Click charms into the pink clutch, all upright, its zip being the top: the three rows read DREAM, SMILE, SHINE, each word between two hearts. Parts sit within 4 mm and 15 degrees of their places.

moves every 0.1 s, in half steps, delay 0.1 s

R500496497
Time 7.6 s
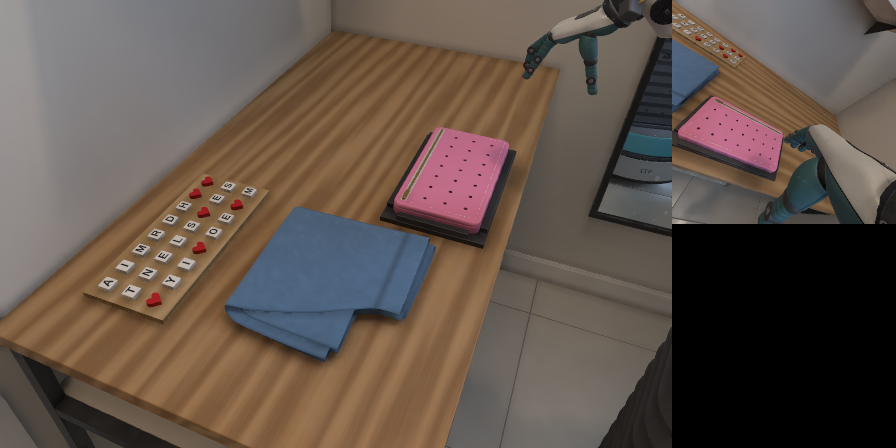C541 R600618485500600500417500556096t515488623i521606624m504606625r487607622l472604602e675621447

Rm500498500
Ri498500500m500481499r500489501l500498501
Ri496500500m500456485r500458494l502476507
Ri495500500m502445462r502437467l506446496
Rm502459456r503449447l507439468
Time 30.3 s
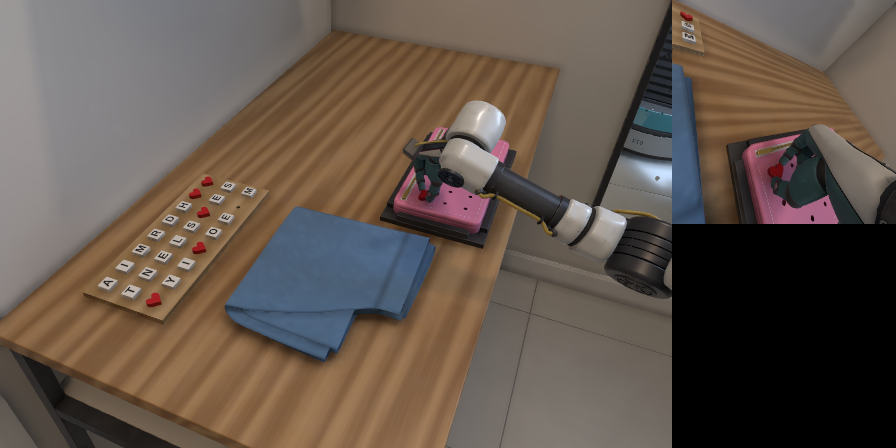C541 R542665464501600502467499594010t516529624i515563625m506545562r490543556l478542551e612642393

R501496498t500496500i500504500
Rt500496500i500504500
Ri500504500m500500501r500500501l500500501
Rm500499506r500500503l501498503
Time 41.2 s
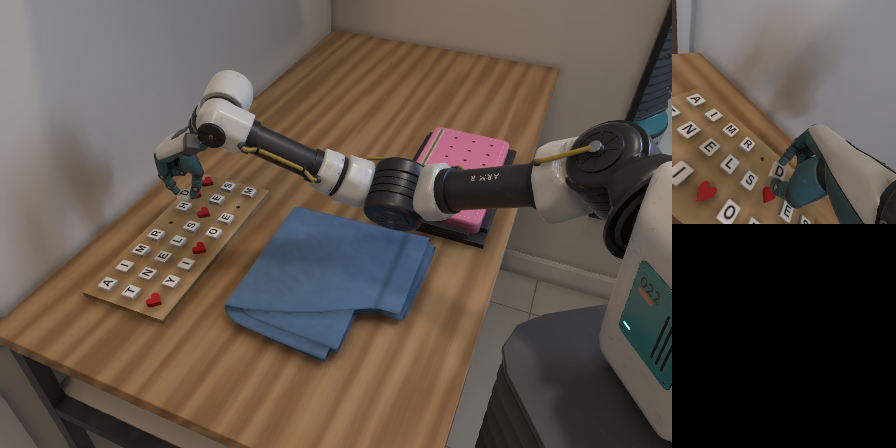C541 R430657454499600501403498523011t515528624i515563625m507545563r490542556l478542551e526639428

R559488504498476499500
R539494501498486499500
R520496500498494499500
hold
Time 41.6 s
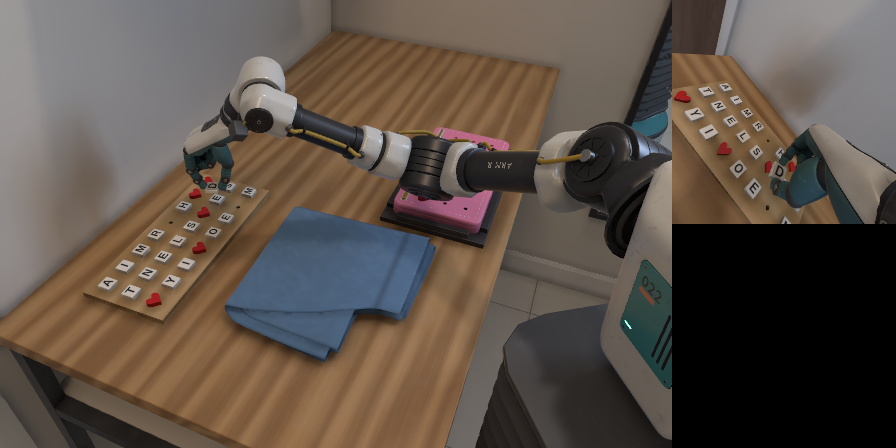C541 R442655455499600501400499507011t515528624i515563625m507545563r490542556l478542551e540637443

hold
hold
hold
hold
R503496500
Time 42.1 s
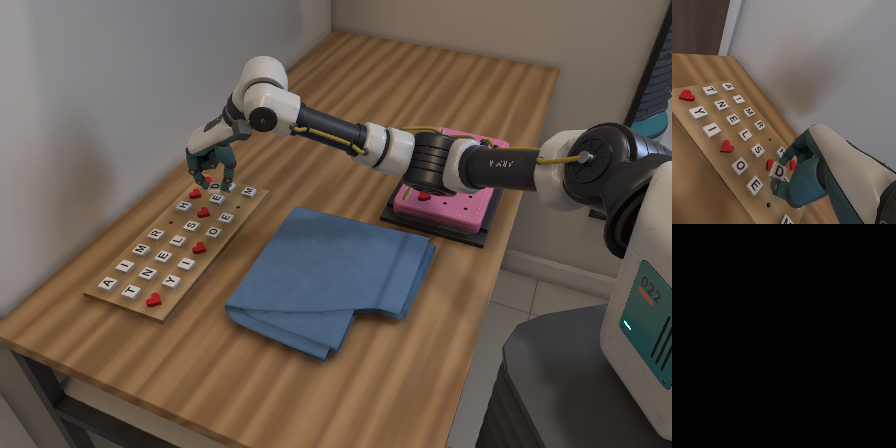C541 R442655455499600500400499507011t515528624i515563625m507545563r490542556l478542551e541637444

hold
R503496500
R503496500
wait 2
B497502498
B490506490
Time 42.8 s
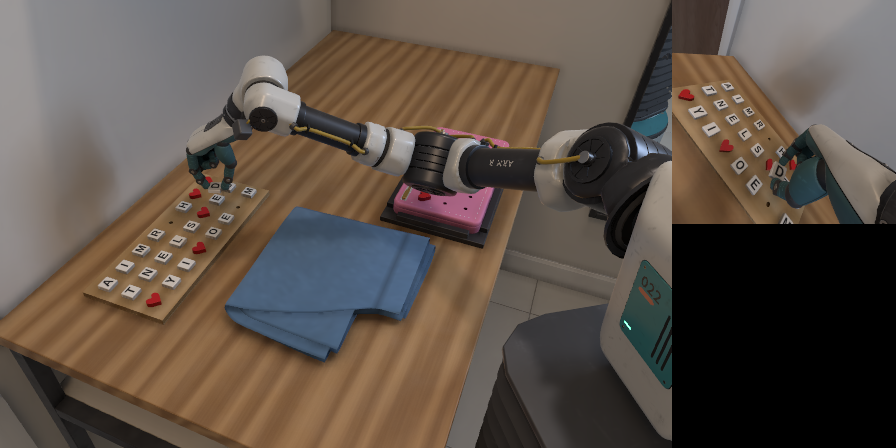C541 R442655455499600500400499507011t515528624i515563625m507545563r490542556l478542551e541637444

B479513480
B468520470
B458526462
B452530456
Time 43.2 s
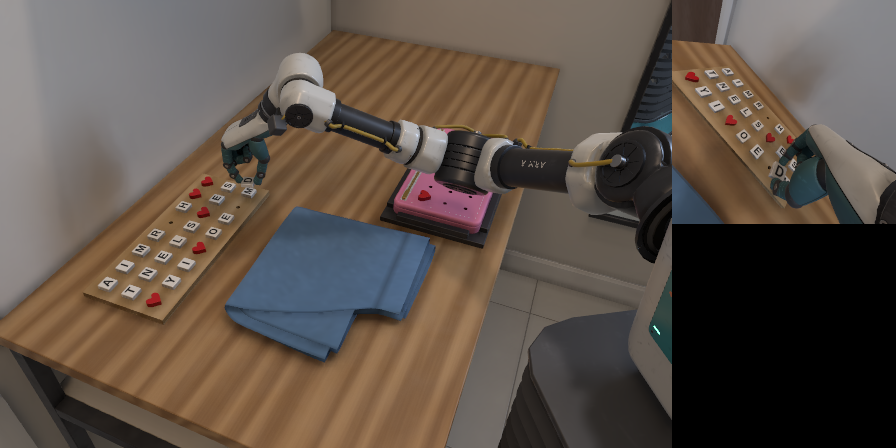C541 R466655463499600500401499515011t515528624i515563625m507545563r490542556l478542551e565636445

B447533451
B446534449
B446535449
B451533452
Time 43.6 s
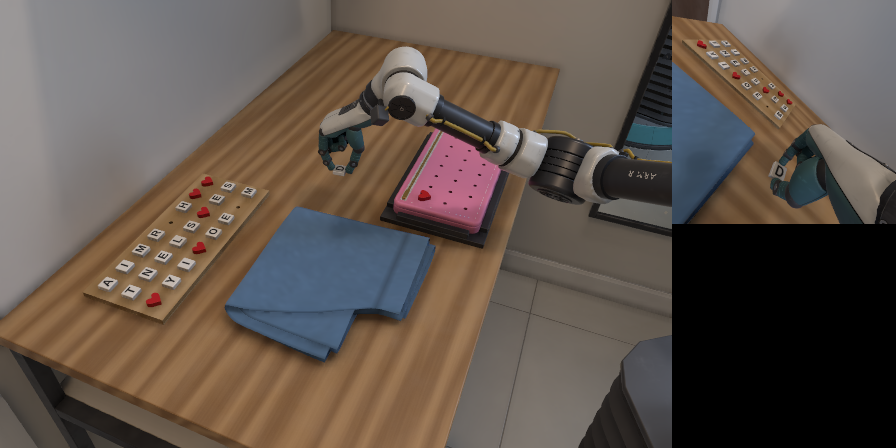C541 R506655470499600500404499528011t515528624i515563625m507545563r490542556l478542551e595636440

B456529457
B463523465
Rt499508498r499501500 B472517474
B484510484
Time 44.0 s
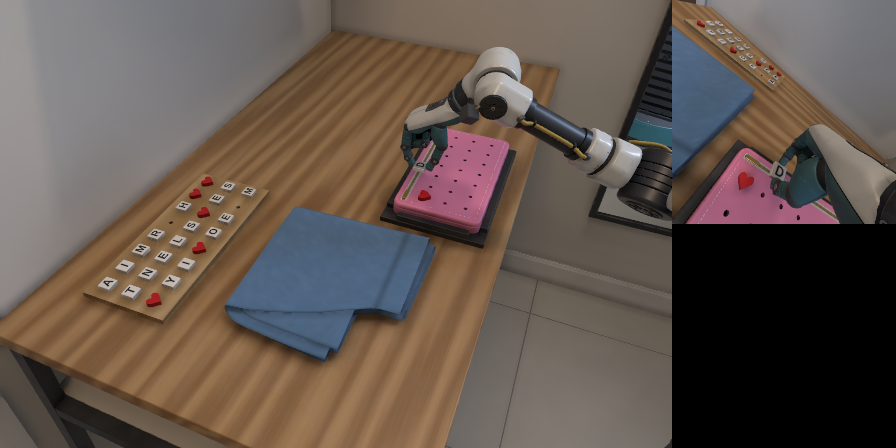C541 R542654472499600501408498539011t515528624i515563625m507545563r490542556l478542551e628637431

hold
hold
hold
hold
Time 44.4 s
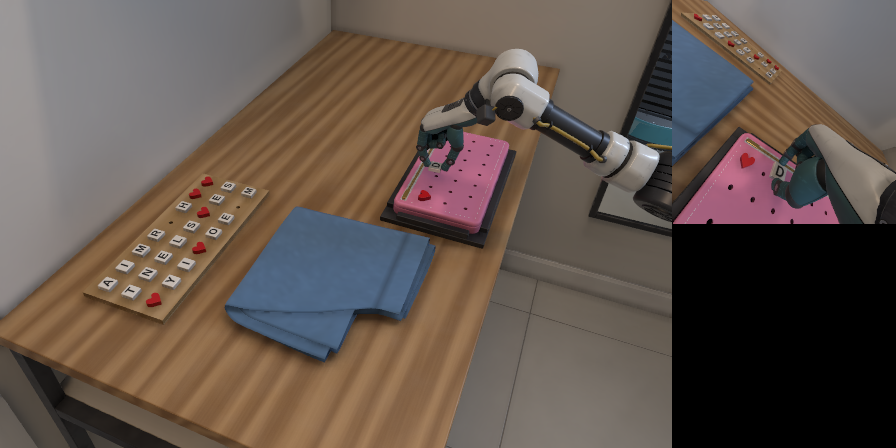C541 R545656473499600500409499541010t514528624i515563625m507545563r490543556l478542551e635637428

Rt502508498
hold
hold
hold
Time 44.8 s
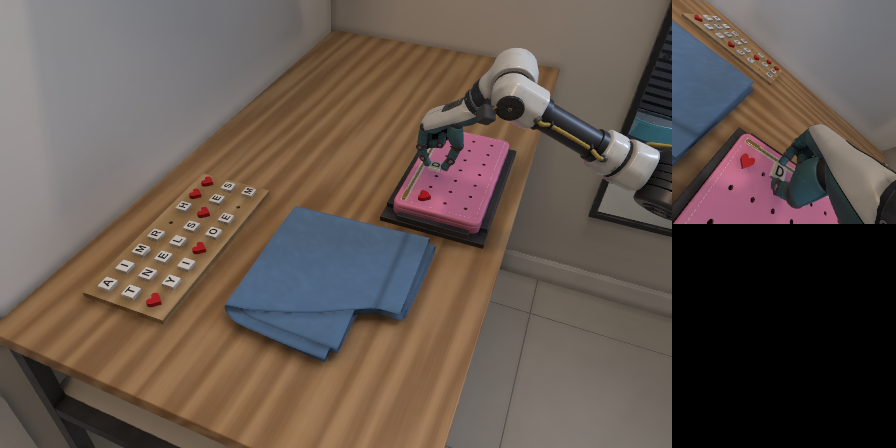C541 R546655473499600501409499540010t515528624i515563625m507545563r490543556l478542551e635637429

hold
hold
hold
R500518493499500502500
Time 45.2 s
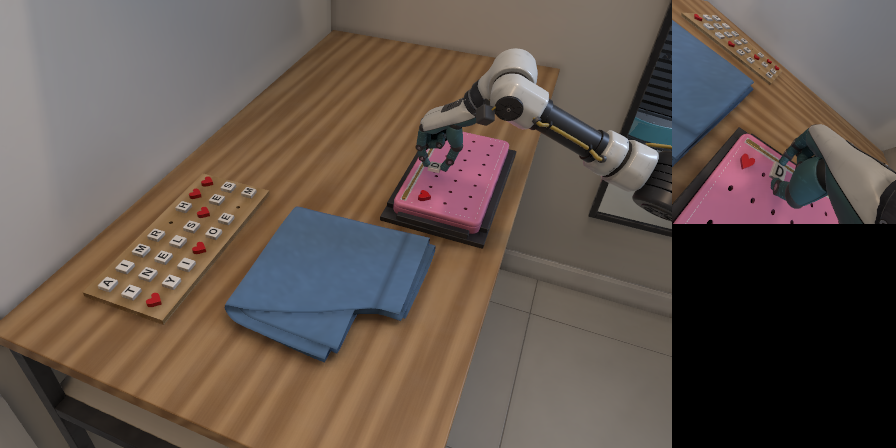C541 R546655473499600500409499540010t515528624i515563625m507545563r490543556l478542551e635637429

R497540490498500503500
R497540490
R498522496499500502500
R501506498
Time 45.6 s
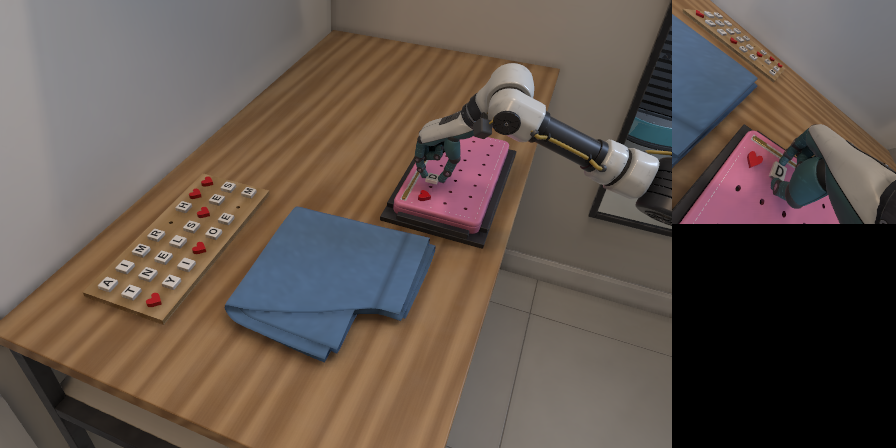C541 R545662472498600499409498541010t515528624i515563625m507545563r490543556l478542551e637639428

R502500497
R502496497
hold
hold
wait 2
